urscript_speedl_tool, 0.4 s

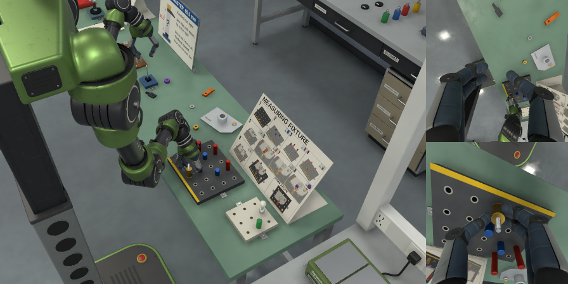R -91 1307 1101, -1 100 1, -84 -1 54, 13, tips 0 -16 144, 12 16 146, -12 13 146. L -275 1013 1462, 0 100 0, 100 0 8, 32, tips 0 25 146, 12 -24 147, -12 -24 146. Base. Camera 1367, 0 72 69, 100 0 0

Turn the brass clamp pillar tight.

speedl(in_tool([0.003, 0.000, 0.001, 0.01, -0.02, 1.94]), a=5) # right
rq_move(255) # right
set_thumb([0.000, 0.000, 0.000]) # right
set_index([0.000, 0.000, 0.000]) # right
set_middle([0.000, 0.000, 0.000]) # right
speedl(in_tool([0.000, 0.000, 0.000, 0.00, 0.00, 0.00]), a=5) # left
rq_move(190) # left
set_thumb([0.000, 0.000, 0.000]) # left
set_index([0.000, 0.000, 0.000]) # left
set_middle([0.000, 0.000, 0.000]) # left
set_base([0.000, 0.000, 0.000])
